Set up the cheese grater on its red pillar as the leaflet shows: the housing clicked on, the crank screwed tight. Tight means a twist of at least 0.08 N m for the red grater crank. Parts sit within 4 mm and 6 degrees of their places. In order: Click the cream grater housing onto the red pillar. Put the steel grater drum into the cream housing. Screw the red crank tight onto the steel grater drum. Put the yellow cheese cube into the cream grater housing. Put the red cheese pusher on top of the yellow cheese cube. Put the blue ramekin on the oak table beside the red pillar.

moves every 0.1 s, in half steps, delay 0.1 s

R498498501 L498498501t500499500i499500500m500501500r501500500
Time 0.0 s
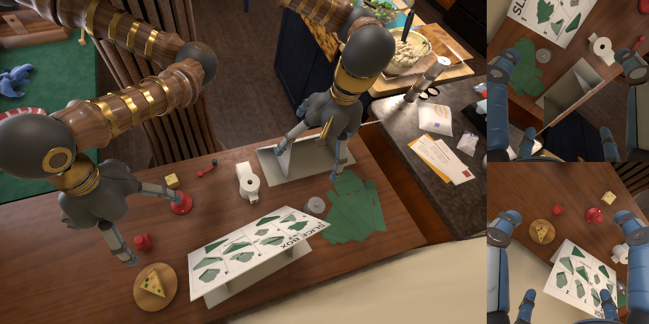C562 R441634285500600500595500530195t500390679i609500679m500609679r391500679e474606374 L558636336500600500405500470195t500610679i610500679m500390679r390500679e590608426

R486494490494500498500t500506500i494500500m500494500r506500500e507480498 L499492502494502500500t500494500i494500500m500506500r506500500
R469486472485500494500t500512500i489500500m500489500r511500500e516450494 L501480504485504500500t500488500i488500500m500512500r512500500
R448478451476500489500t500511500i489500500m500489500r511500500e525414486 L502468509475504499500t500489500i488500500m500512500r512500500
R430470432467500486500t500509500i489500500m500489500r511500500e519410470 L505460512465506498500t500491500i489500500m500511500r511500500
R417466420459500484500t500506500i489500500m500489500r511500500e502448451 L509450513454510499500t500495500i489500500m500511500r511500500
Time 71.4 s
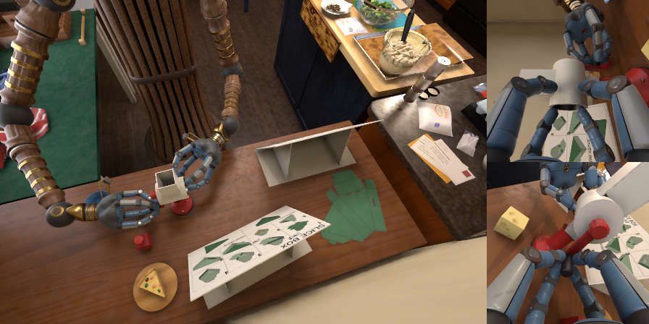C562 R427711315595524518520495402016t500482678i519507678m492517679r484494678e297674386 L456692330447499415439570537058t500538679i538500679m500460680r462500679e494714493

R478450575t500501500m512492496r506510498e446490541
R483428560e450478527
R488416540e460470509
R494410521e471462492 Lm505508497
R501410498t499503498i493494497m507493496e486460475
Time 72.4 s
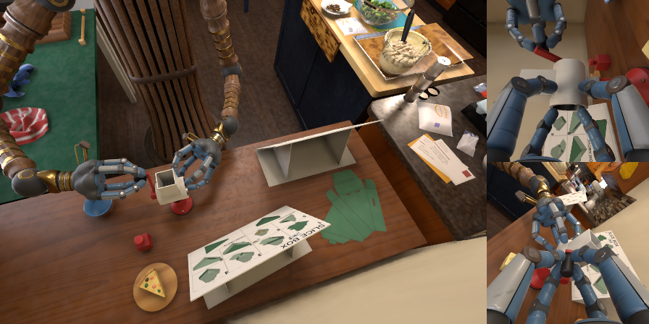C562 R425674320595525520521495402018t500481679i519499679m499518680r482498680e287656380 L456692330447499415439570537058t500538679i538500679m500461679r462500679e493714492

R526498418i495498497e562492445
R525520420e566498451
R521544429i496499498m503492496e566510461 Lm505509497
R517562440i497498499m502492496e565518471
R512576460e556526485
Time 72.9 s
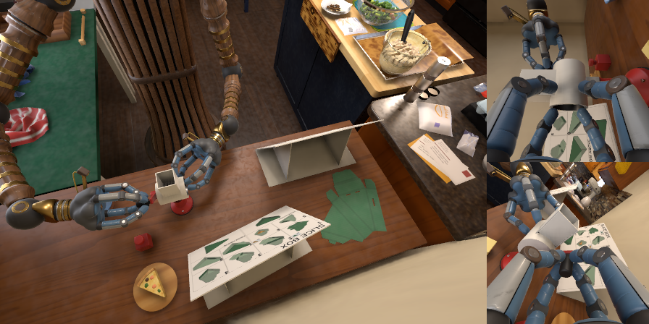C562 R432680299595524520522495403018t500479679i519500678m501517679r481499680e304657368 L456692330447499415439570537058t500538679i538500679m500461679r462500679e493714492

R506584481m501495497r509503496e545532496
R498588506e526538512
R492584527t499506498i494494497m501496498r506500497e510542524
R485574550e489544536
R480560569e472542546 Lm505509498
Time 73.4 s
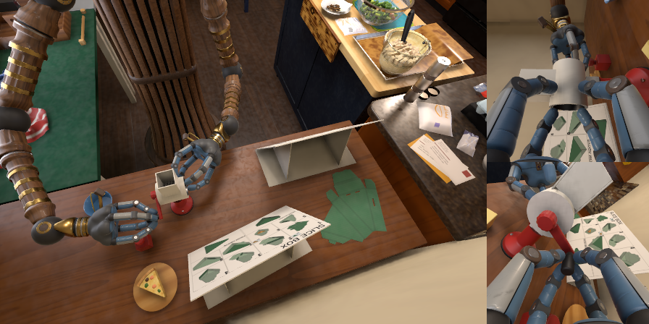C562 R432702298595524519521495402017t500480679i521506679m498517679r485501678e309667373 L456692330447499415439570537057t500538679i538500679m500461679r462500679e494714492

R476538583m506494497r504503498e457536554
R474518590i492491496m507492496r505504498e449528560
R473492592t499501499e443516558
R474468588t500501499i492498497m507491496r506501498e441504554 Lm505509497
R478448577r506502497e444492542
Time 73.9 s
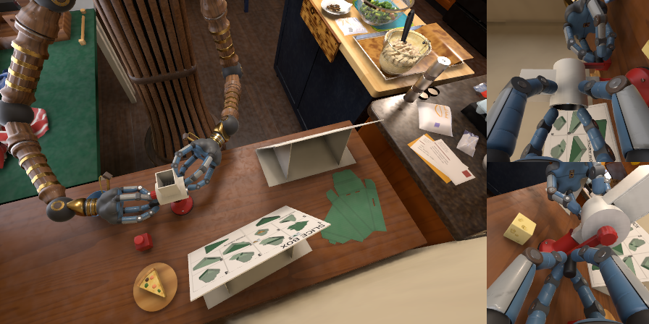C562 R426711317595525518520495402016t500484678i520499678m491520680r484498678e297674387 L456692330447499415439570537058t500538679i538500679m500461679r462500679e494714493

R482430561i496502498e450480527
R488414540e460470509
R494406521i496498497r504510498e471464494 Lm506510497
R501406496i496496498m508492496r504512498e486460475
R507412477i495494498e499460462
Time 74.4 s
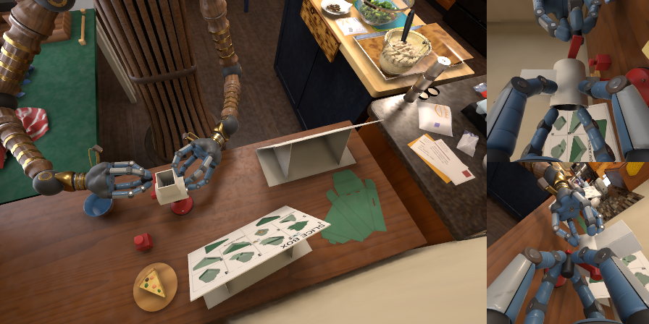C562 R422690331595525519520495402016t500483678i519503678m492518680r484492678e283666393 L456692330447499415439570537058t500538679i538500679m500461679r462500679e493714492

R510430465m505494497r506509498e510466457
R511448462t500503498m504495497r506506497e518474459
R511464468e520484468
R509480476t500504498r507504497e515492477
R503490488r506503497
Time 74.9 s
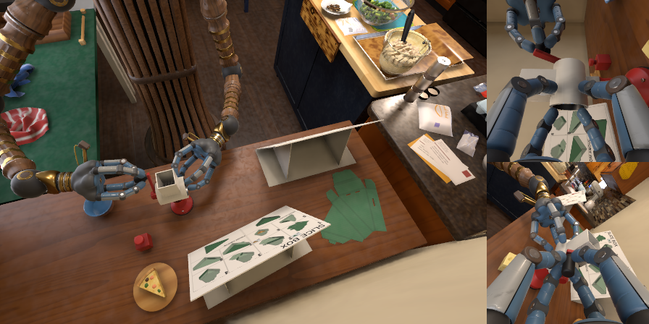C562 R425675322595525520521495402015t500483677i520501679m491518679r483496679e286658383 L457692330447499415439570537057t500538679i538500679m501462679r462500679e493714492

Rm506495498
hold
Ri493496496
Rt501502499
Lm505510497
R498498501 Lm505510496
R497498503
R497498503t501502499i493499497r506503497 Lm504509496
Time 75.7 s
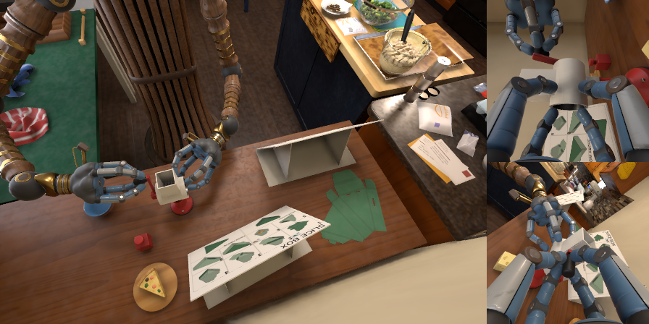C562 R425675321595524519521495402016t500483677i520499679m491519679r484495679e286659383 L457692330447499415439570537057t500538679i538500679m500462679r462500679e493714492

hold
R498498501 Lm504509497
Rt501502499r507502497
R500494494t501502499 Lm504508498
R504488480t501502499r506502497
R510486465t501502499i492499496
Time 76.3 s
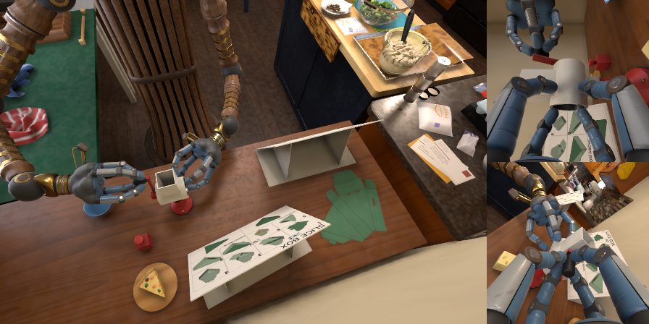C562 R426674319595524519521495402016t500483677i520500679m491519679r484494679e287658382 L456692330447499415439570537056t500538679i538500679m500462678r462500679e493714492

R515490450t501502499e535484460 Lm504508498
R518500437t501502499e546486455
R521516427t501502499i492497496r505505497e560494453 Lm504507499
R521538427498502499500t501502499r505507497e564504458
R518558437t501502499i493497497m506493497r505507498e564514467
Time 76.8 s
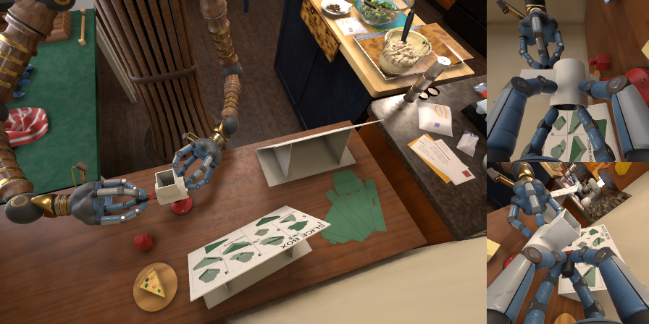C562 R431677302595524520522495403016t500483678i518500678m491519680r485491678e300656371 L456692330447499415439570537056t500538679i538500679m500462679r462500679e493714492

R513572456e558522479
R505582474e548530493
R499586498t501502499i494496497r505509497e531536507 Lm505507498
R494586519e515542519
R488578542e495542532 Lm505506498
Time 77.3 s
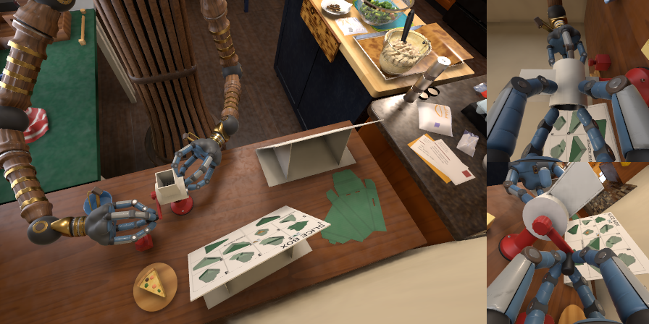C562 R433697296595524519521495402016t500482678i520504679m493517679r484494678e310662369 L456692330447499415439570537056t500538679i538500679m499462679r462500679e494714492

R482566561t501504498m505496498r505506498 Lm506506498
R478544577
R474522588t501504498i493490497m505497499e452530559
R472500590t501503499r505504498e444516557 Lm506505499
R472476588t500500501i493496497m511492496r504504498e443506552
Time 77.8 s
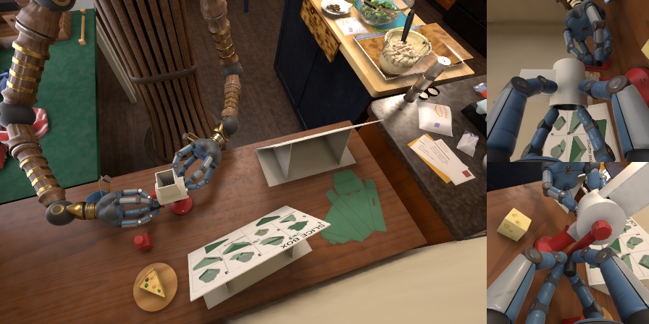C562 R426711316595524518520495402014t500485676i519499678m487519680r486497678e298675387 L456692330447499415439570537057t500538679i538500679m500462679r462500679e494714493

R478452577t500499500e446494543
R480432563e450482529 Lm506506498
R485420546e457472512
R495412526e470466495 Lm505501500r498504501
R501408502500498500500i493501497e484460477 Lm505499500r498505501
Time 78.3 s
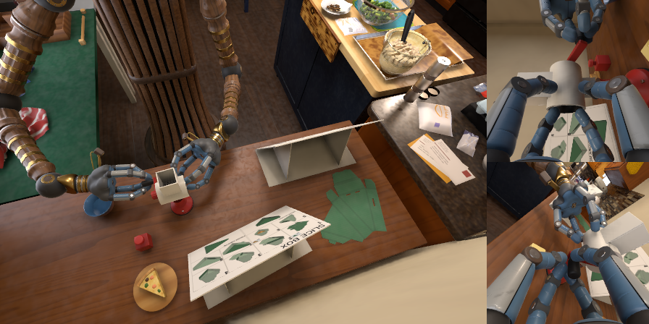C562 R421693332595524518520495402010t500484677i522500679m486513676r488497676e284670395 L456692330447500415440570538052t500538679i538500679m500466677r463496678e493714492

R508410479e497456460 Lm505498501r497506501
R514420458e511458447 Lm505497501
R519430441e526462439 Lm505496501r496507501
R523450428m511497499e539470436 Lm504495501r495508502
R525470420i489497495m509497499e550476437 Lr495509502
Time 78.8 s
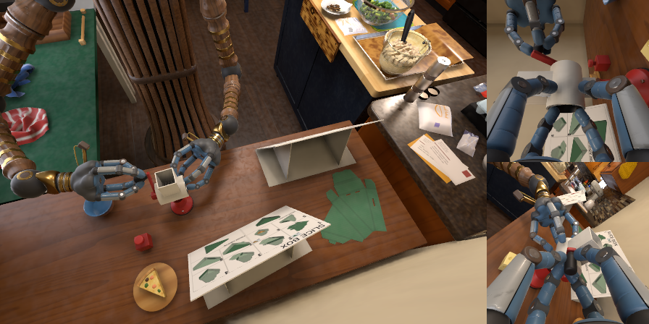C562 R425675321595525519521495402011t500483677i525504681m491514677r487497677e285660385 L456692330447500415440571538053t500538679i538500679m501466678r464497678e493714492

R526494418i490495495m506497498e559486442 Lm503495501r494509502
R525516420i492494496m503497498e565496448 Lm503495501r494510502
R523538428t500505498i494493498e566506459 Lr493510502
R519560441e563514468 Lm502496501
R514572458e556522481 Lr493510502
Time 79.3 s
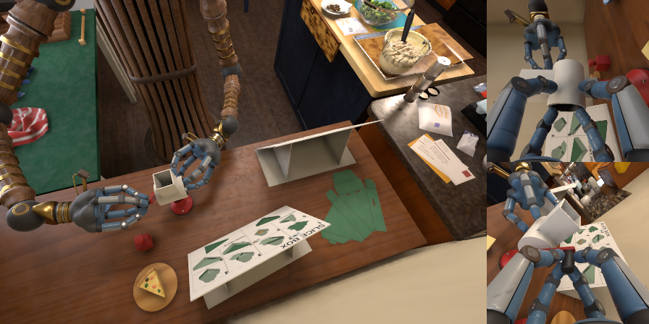C562 R432681298595524520522495402015t500478679i522506680m496513677r486498677e304657369 L456692330447500415440571538057t500538679i538500679m501462678r463499678e493714492

R511574478t500507497m501499500r504501498e544528492 Lm503496502r493509502
R503572497i492491496m503497500r502501499e529528502 L493500502m501500501
R497568512t500507497e516528511 Lm501501501
R495562526t500506497i488487495m502497499 Lm501501500
R494558534t500501500i486488495 Lm501502500r489503505
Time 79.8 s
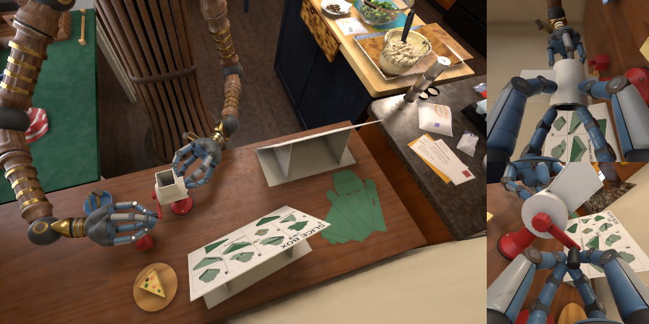C562 R433699295595524518520495402007t500486677i526515681m499512677r488499676e311665370 L456692331447500415440571538059t500538679i538500679m501460680r462502678e494714492

R490546541i487485495 Lm500502499r492504503
R486534548r502501499 Lr492504503
R485526552m501497499 Lr491503503
R482522553m501496498e478516527 Lm500503499r490502504
R483512551 L496500501r489501504
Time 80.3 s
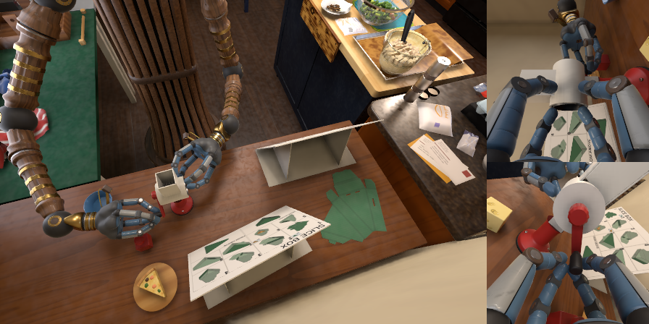C562 R431710304595525518519496402009t500485677i519523677m496514678r488499676e307671377 L456692330447500415440571538059t500538679i538500679m501460679r461501679e494714492

R482502547i493477498r503501499 L504500507r492503503
R484498539t500502499 L512500510m500504499
R489494530i496487499m506494497 L521502508m500502499r495502501
R493494523 L524500509m499500500r504498498
R495494517t500504498i496489499 L526498510m499499500r507497497
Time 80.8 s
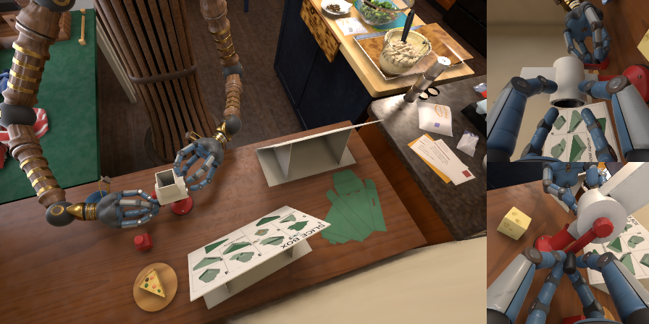C562 R428711311595525518520495402013t500482679i518514678m493515678r486496678e302674383 L460692332446500416440571538056t500538679i538500679m500463678r455503681e495713494

R496492513m508494497 L519498507r506497498
L508500507r504498499
hold
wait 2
Rt500502499i498496500m504498499r503501499
Rt500501500i500501500m500501500r501500500
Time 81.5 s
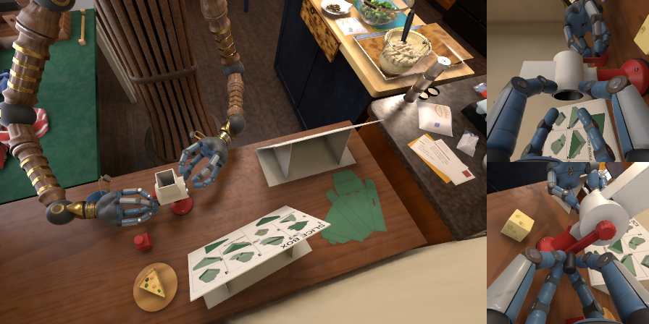C562 R427711312595525519520495402013t500482679i517514678m492514678r486496678e302675384 L462692333446500416440571538057t500538679i538500679m500462679r461500679e496713494

Rt500499500i501500500r499500500
R500494506t500498500i502499500m501501500r498500500
Rt500497500i503498500m502502500r498500499 L501498502
Rt500497500i504499500m502502499r498500499
Rt500492500i509494501m505511500r490502500
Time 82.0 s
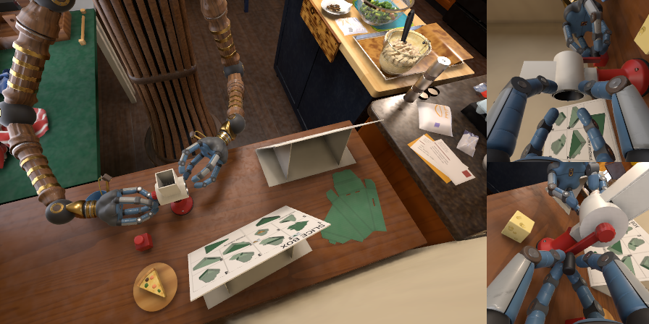C562 R427711313595524519521495402019t500479679i520514678m491518679r482496678e301675384 L462692333446500416440571538057t500538679i538500679m500462679r461500679e496713494

Rt500487500i514491501m506518499r482503500
Rt500488500i513490501m506521499
Ri508493501m505511500r490502501
Ri504496500m503503501
Ri501497500m502498501
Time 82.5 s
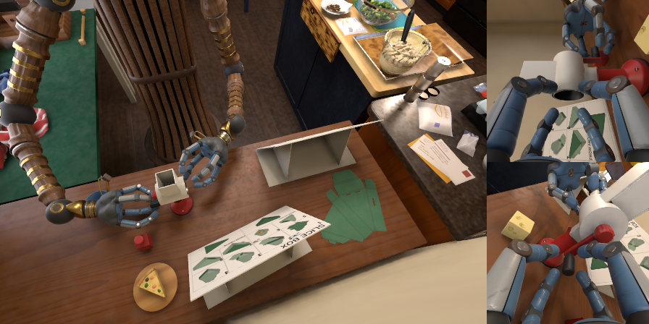C562 R427711313595524519521495402052t500466679i534502679m499537678r466500679e301675384 L462692333446500416440571538057t500538679i538500679m500462679r461500679e496713494

hold
hold
R477498493 L514498523
R454492487499500502500t500497500i503500500m500503500r497500500e485484496 L534498541e543486538
R459462490493500510500t500493500i507500500m500507500r493500500e464458489 L559500548e548482543
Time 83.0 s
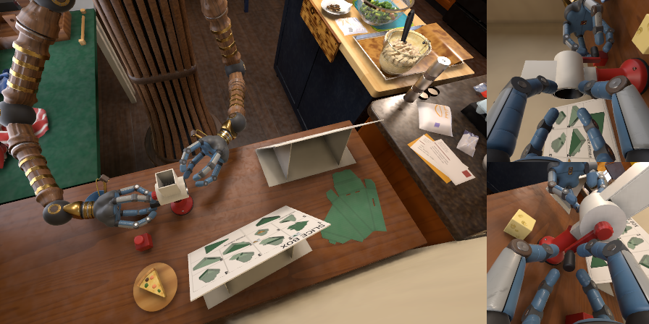C562 R424711311595524519520495402050t500465679i534500679m500535678r465500679e301675384 L464692335446500416440570538057t500538679i538500679m500462679r462500679e498713496

R481432501486500519500e452434480 L574498547e537484538
R507410510482500526500e449412468 L573498536e524490526
R527402520479500529500e457392456 L560498524e511494512
R524408540476498531500e456378458 L534500512e504498501
R507422560474494532500e457388475
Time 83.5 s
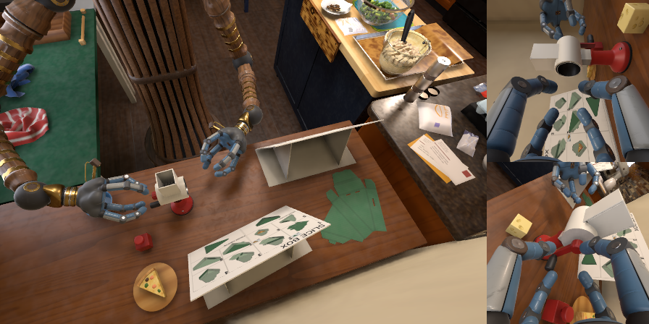C562 R423689315586549512523483404064t500459679i541500679m500542679r458500679e285648376 L481692345446500416440570538057t500538679i538500679m500462679r462500679e507709506

R481450580475490528500e457428504
R464478589478486527500
R472504588478486533500
R496522578478488541500
R526538560478490548500
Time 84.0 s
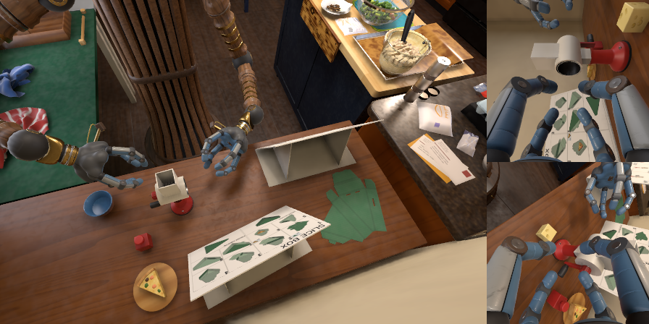C562 R417685335568573506538472412064t500458679i541500679m500542679r458500679e276630377 L481692345446500416440571538057t500538679i538500679m500462679r462500679e507708506

R548546541479494552500e601416402
R559548532478498554500e629474402
R558546529477498552500e647532416
R552540528478500548500e645540430
R543536523481500542500e642514441
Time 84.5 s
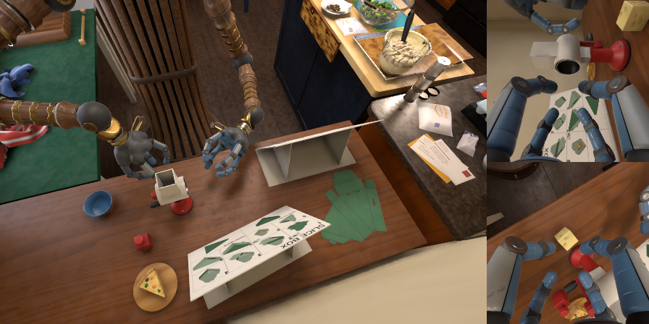C562 R429699344528595490555476420064t500458679i541500679m500542679r458500679e302617356 L482692344446500416440570538057t500538679i538500679m500462679r462500679e507709506

R534528520486500533500e621492456
R525520516489500524500
R514510510494500513500
R503504505
hold
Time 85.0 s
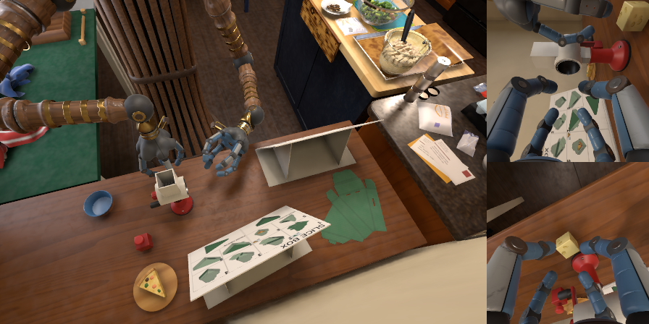C562 R435705347506598480559480422064t500458679i541500679m500542679r458500679e329617346 L482692345446500416440570538057t500538679i538500679m500462679r462500679e507708506

R498500501500500500500
hold
hold
R499498502
L498498501
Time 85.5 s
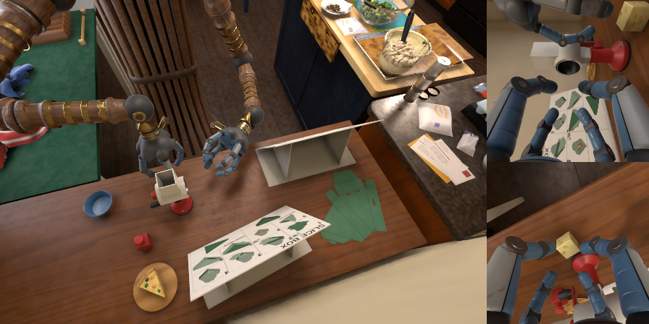C562 R435705347506598480559481422064t500458679i541500679m500542679r458500679e329617346 L481692345446500416440570538057t500538679i538500679m500462679r462500679e507708506

hold
hold
hold
R501520498
R502542494
R501554490e510530503
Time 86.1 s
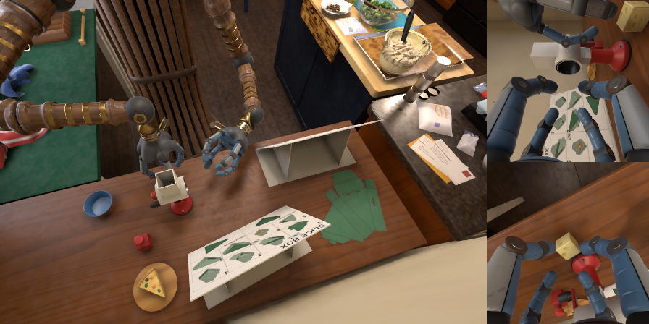C562 R435708347506598480560481422064t500458679i541500679m500542679r458500679e330619346 L481692345446500416440570538057t500538679i538500679m500462679r462500679e507708506

R501558488e510528503
R503552490
R502542494
R499522498
R498506501
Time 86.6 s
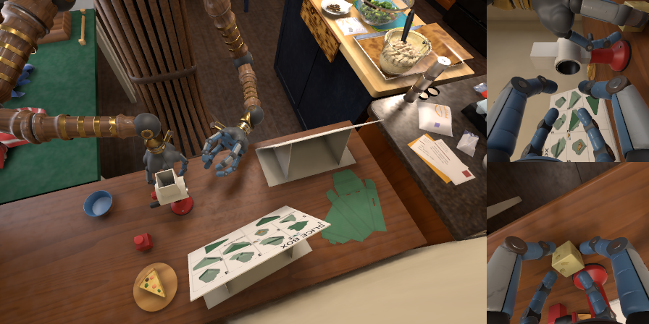C562 R436722344506598481560481422064t500458679i541500679m500542679r458500679e331627347 L481692344446500416440570538057t500538679i538500679m500462679r462500679e507709506

hold
Rt500503500i498500500m500498500r503500500
Rt500508500i492500500m500492500r509500500
Rt500512500i489500500m500489500r512500500
Rt500512500i488500500m500489500r513500500
Rt500512500i488500500m500488500r513500500
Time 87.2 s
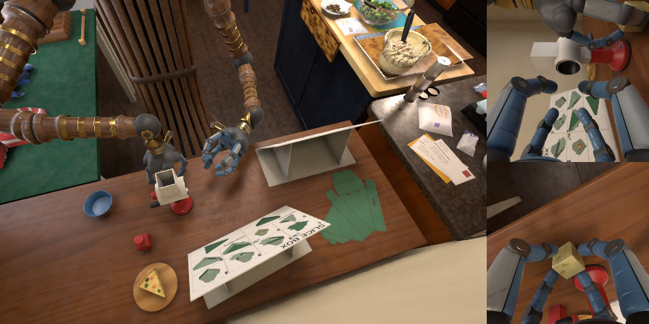C562 R436722344506598480559481422047t500468679i534500679m500534679r467500679e331627347 L481692344446500416440570538057t500538679i538500679m500462679r462500679e507709506

Rt500502500i490500500m500492500r503500499
Rt500502498i497500498m500496498r505500497
Rt500506496i493500495m500491494r510500494
Rt500508496i492500494m500490494r512501494
R499492504t500506497i494500496m500492496r509500496
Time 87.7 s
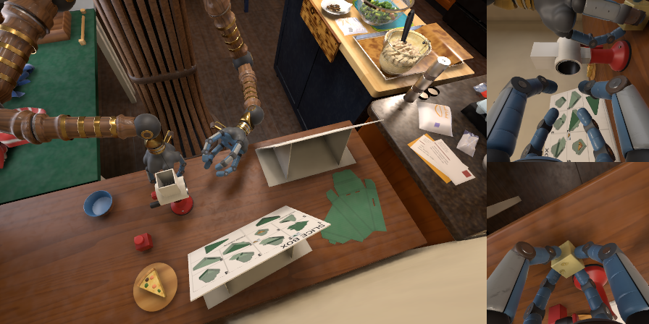C562 R436722344506598480559481422041t500471679i529500679m500531679r470500679e331627347 L481692344446500416440570538057t500538679i538500679m500462679r462500679e507709506

R498480506m499493497
R498466508
R495456509e499474496
R497454512e497470495
R497458510t500507497i492501497m499491496r510500496
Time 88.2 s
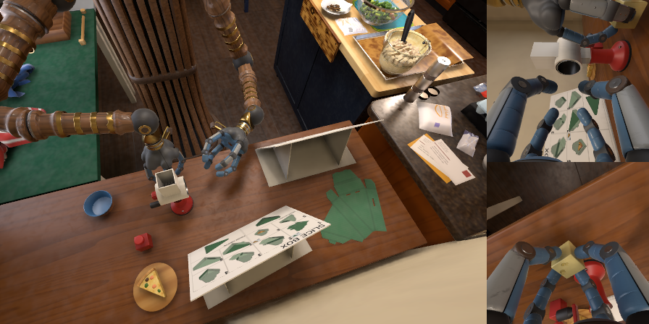C562 R436714345506598480559480422040t500471679i530500678m501531679r471500679e330622346 L481692344446500416440570538057t500538679i538500679m500462679r462500679e507709506

R496476505i490501496m499490496r511500495
R499492504t500508496m499489495r512500494
hold
R499498502
R499496504500502500500r511499495
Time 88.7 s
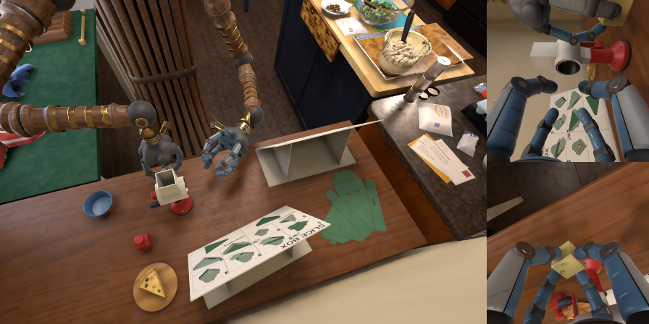C562 R435710346506598480559481422039t500472678i529500678m501531678r471500679e330620346 L481692344446500416440570538057t500538679i538500679m500462679r462500679e507709506

R500484513497510503500
R502468521491518508500
R505446533490526512500
R509426540490532514500e571462485
R512408537496530515500e575446486
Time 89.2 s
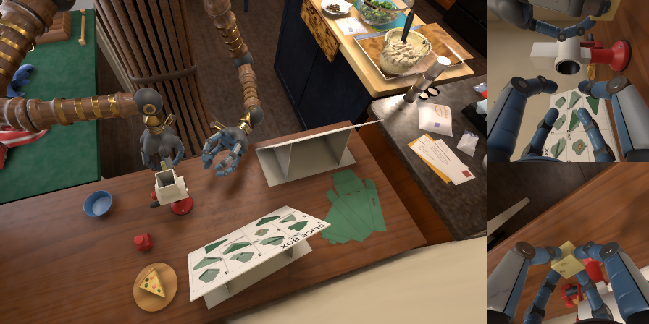C562 R436699352495596474545479413039t500472678i529500678m501531678r471500679e340615344 L481692344446500416440570538057t500538679i538500679m500462679r462500679e507708506

R516396525502526515500e567444490
R518390509511516512500e545448494
R520390497521508508500e523450498
R521390485528500504500e512424501
R521390477531494501500e505424504
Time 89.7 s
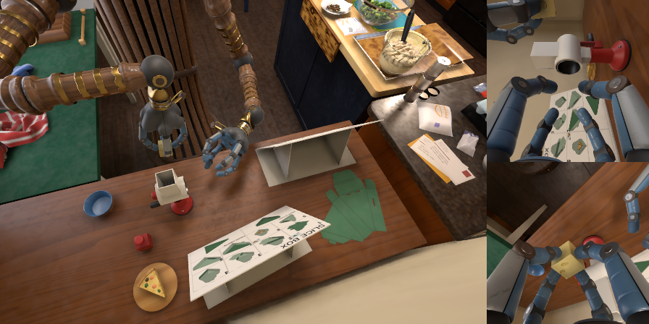C562 R441670354484598488536494407039t500472678i529500678m500531678r471500679e350598343 L481692344446500416440570538057t500538679i538500679m500462679r462500679e507709506

R523390471532490497500e507432506
R524394467533488495500e510440507
R523400457529488494500e517450507
R521414444519488493500e514446510
R512448422495494488500e499452510
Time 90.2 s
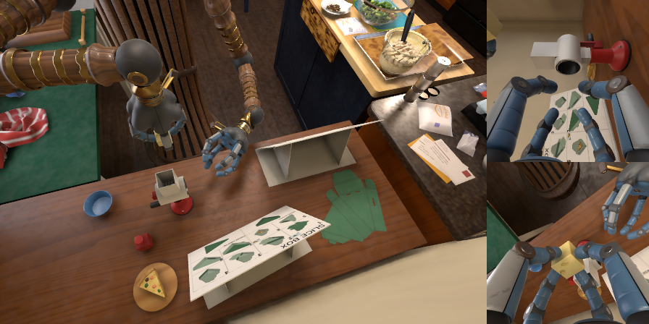C562 R448643344488598512546517413039t500472678i529500678m500531678r471500679e353582345 L481692344446500416440570538057t500538679i538500679m500462679r462500679e507709506

R504486407473502484500m498489495e477474506
R495518409463504483500e466494503
R492536421460506486500e463520498
R492550450472506490500
R496554478485502494500
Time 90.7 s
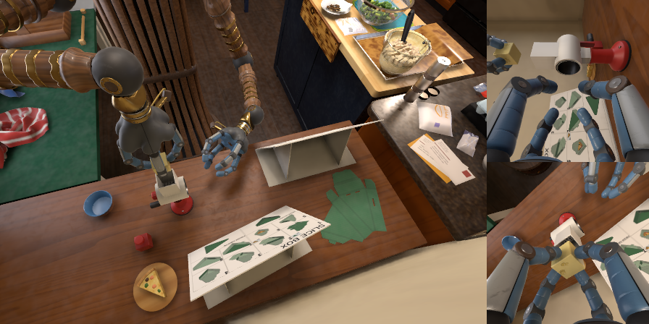C562 R449647322499599488544490411039t500472678i529500678m500531678r471499679e347579346 L481692345446500416440570538057t500538679i538500679m500462679r462500679e507709506

R497536495492500498500
hold
hold
hold
hold
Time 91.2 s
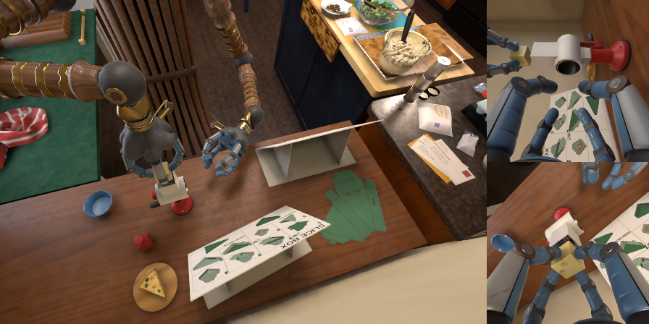C562 R449653321501599484543485411039t500472678i529500678m500530678r471499679e344584345 L481692345446500416440570538057t500538679i538500679m500462679r462500679e507709506

hold
R498500499
hold
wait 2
R498508501t500506497i493500497m499492496r509500496
R496520501502498499500t500505498i494500498m499493497r508500497
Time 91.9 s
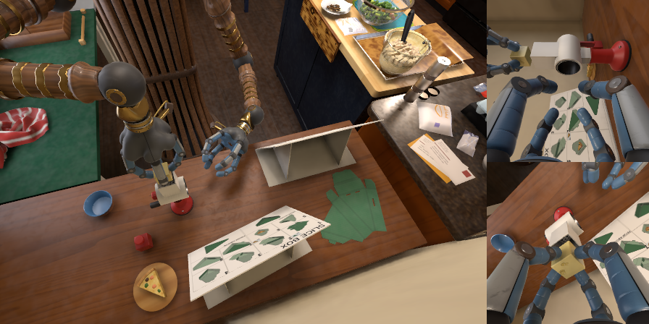C562 R449653320501599484543485411039t500472678i529500678m500531678r471499679e344585345 L481692344446500416440570538057t500538679i538500679m500462679r462500679e507709506

R496524501i495500498m499494498r506500497
R496524501t500504498i496500498m499495498
R498524501r505500498
R499522502t500503499i497500499m499496499r504500499
R499512502t500501500i499500500m500499500r501500500
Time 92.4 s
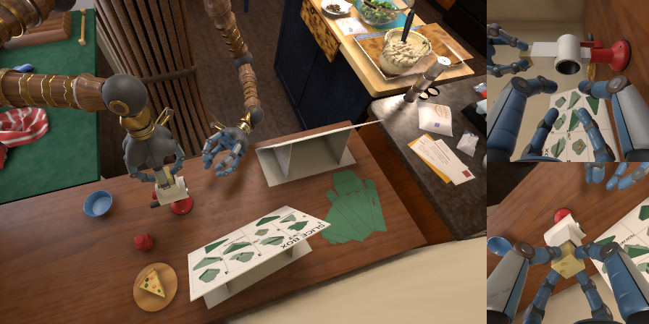C562 R448660320501599485544486411040t500471678i530500678m500531678r470500679e344590344 L481692344446500416440570538057t500538679i538500679m500462679r462500679e507709506

Rt500499500i501500500m500501500r500500499
Rt500499500i501500500r499500500
Rt500498500i502500500m500502500r498500500
Rt500498500i502500500m500503500r497500500
Rt500494500i506500500m500506500r494500500
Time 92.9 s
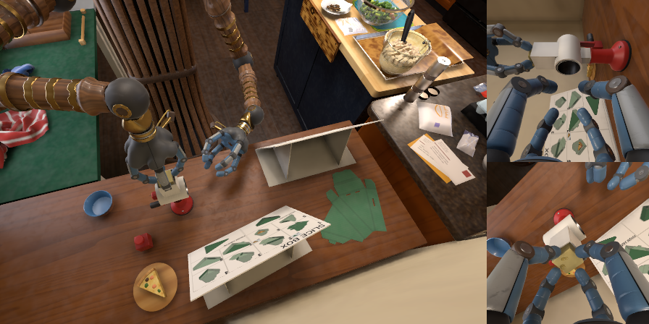C562 R448662320501599485544486411043t500470679i531500679m500532679r469500679e344590344 L481692345446500416440570538057t500538679i538500679m500462679r462500679e507709506

Rt500494500r494500500
Rt500495500m500503500
Ri502500500
hold
Ri501500500
hold
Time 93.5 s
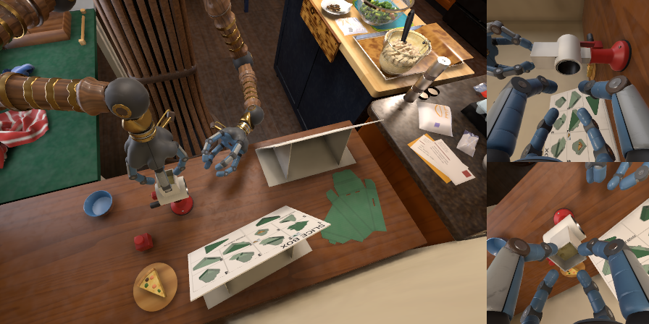C562 R448662320501599485544486411056t500462679i538500679m500538679r462500679e344590344 L481692344446500416440570538057t500538679i538500679m500462679r462500679e507709506

hold
R493474496t500501500i499500500r502500500e501482502
R486452483502502501500t500504499i495500499m500496499r505500498
R465462454506506502500t500503500i498500500m500498500r503500500
R446494428510510501500t500502499i498500499m500498499r503500499
R440528420510508501500t500502499i497500499m500497499r504500499e475528499
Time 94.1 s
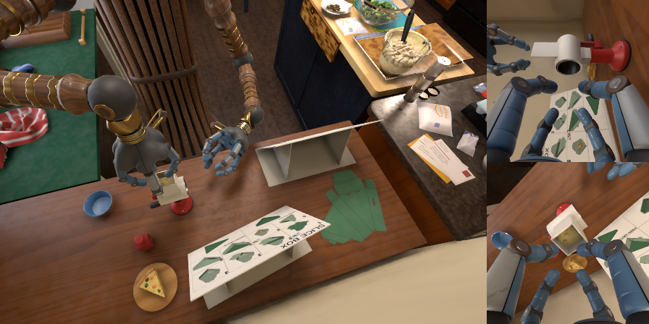C562 R442655311500599489540490409051t500466679i535500678m500536678r466500678e340588345 L482692345446500416440570538057t500538679i538500679m500462679r462500679e507709506

R443552425508506500500t500500501i500500501m500499500r500501500e480536498
R451570438504504499500t500499501m500500501e484542497
R459584448504502499500r498500501e490550497
R462588453
R460590453502500501500
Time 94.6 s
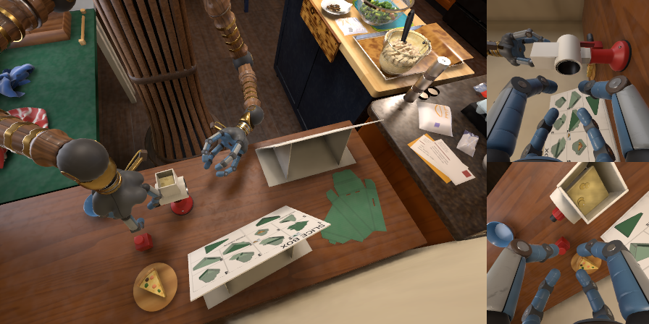C562 R429675293500600496538496407050t500465679i535500679m500535679r466500679e336600344 L481692344446500416440570538057t500538679i538500679m500462679r462500679e507709506

R460590453504500499500
R461586455504502499500e506552500
R468574461502502501500e510538501
R477554470500500500500
R487528486
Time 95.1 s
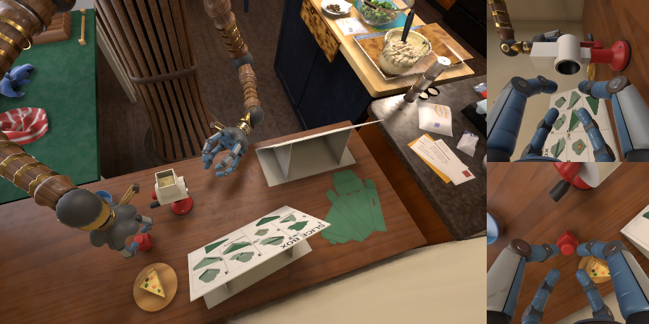C562 R420697282500600501537501407050t500465679i535500679m500535679r466500679e337612344 L481692344446500416440571538057t500538679i538500679m500462679r462500679e507709506

hold
hold
hold
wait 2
R501498502
hold
